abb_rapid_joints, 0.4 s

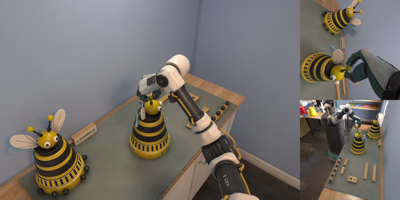R joints 43 53 95 57 -95 -43, 518 -511 352, 23 -38 -89, 77 63 -7, 22, tips 15 27 124, 24 63 125, 6 64 125, -10 42 56, -22 42 51. Torso joints 441. Base. Camera 55 41 928, 50 -59 -63, -77 -64 -1
MoveAbsJ [42.8,52.7,95.4,57.0,-94.8,-42.9], vmax, fine, tool0;
g_MoveTo 21.8;
Set_thumb [15.1,26.8,124.4];
Set_index [24.3,62.8,125.4];
Set_middle [6.4,64.2,124.8];
Set_ring [-10.2,41.7,55.9];
Set_little [-22.0,41.9,51.0];
Set_torso [441.3];
Set_base [0.0,0.0,0.0];

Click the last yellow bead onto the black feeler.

MoveAbsJ [42.9,52.6,95.9,56.6,-95.1,-42.8], vmax, fine, tool0;
g_MoveTo 25.5;
Set_thumb [15.0,26.1,124.4];
Set_index [24.3,67.1,125.3];
Set_middle [6.4,66.8,124.8];
Set_ring [-10.2,40.7,61.9];
Set_little [-21.1,39.6,57.3];
Set_base [-0.1,-0.1,0.0];
